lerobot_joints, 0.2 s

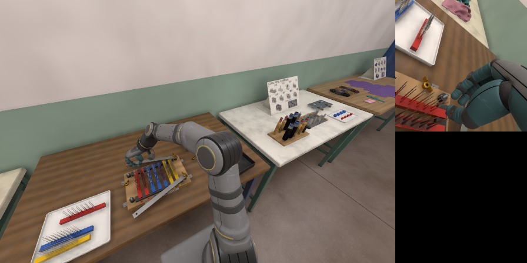R joints 18 26 36 94 28 43 -72, 509 192 130, 2 7 -100, 39 92 7, 10, tips 13 28 103, 17 50 104, 4 52 104. Torso joints 507. Base. Head -26 38. Camera 17 121 651, 70 -35 -62, -45 -90 0
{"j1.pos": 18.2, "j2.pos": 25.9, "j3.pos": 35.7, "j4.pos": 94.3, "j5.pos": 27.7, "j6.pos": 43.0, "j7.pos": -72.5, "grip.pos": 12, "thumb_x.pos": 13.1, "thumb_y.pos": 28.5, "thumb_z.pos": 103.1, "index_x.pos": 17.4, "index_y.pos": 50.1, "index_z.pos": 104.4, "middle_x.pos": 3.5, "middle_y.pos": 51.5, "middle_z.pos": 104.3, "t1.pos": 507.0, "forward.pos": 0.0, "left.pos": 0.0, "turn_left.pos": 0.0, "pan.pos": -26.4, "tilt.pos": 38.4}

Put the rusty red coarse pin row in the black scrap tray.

{"j1.pos": 21.9, "j2.pos": 29.5, "j3.pos": 39.2, "j4.pos": 90.9, "j5.pos": 26.6, "j6.pos": 54.6, "j7.pos": -85.7, "grip.pos": 18, "thumb_x.pos": 13.1, "thumb_y.pos": 24.9, "thumb_z.pos": 104.6, "index_x.pos": 17.4, "index_y.pos": 53.3, "index_z.pos": 105.8, "middle_x.pos": 3.5, "middle_y.pos": 53.9, "middle_z.pos": 105.3, "t1.pos": 507.0, "forward.pos": 0.0, "left.pos": 0.1, "turn_left.pos": 0.0, "pan.pos": -26.4, "tilt.pos": 38.4}
